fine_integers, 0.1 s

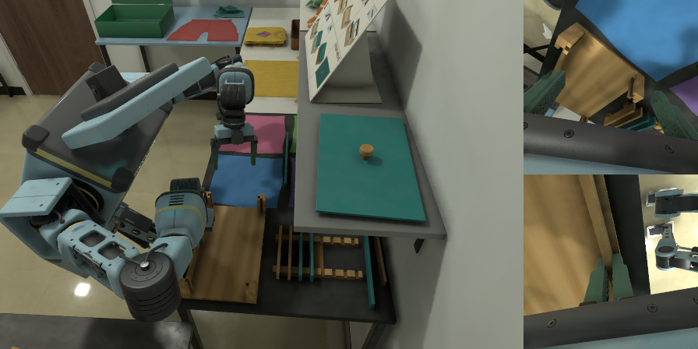R 337 -110 38, 0 0 -100, -100 -5 0, 7. L 415 97 164, 0 -34 -94, 88 44 -15, 110. Base. Camera 631 -701 910, -12 71 -70, 99 14 -3
33677,-11026,3765,22733,-21669,94,684,41542,9721,16449,15132,25107,-4317,11000,0,0,0

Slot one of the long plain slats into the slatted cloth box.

33677,-11026,3465,22732,-21670,98,0,41537,9717,16456,15133,25105,-4317,11000,0,-1,0
